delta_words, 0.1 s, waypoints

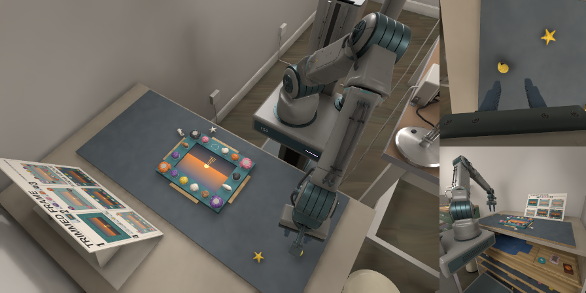R 178 774 246, 0 100 0, -93 1 38, 41. Base. Camera 864, -3 82 58, 100 4 0

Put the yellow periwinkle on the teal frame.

R right 12 down 14 near 23 ccw 8 B500500500
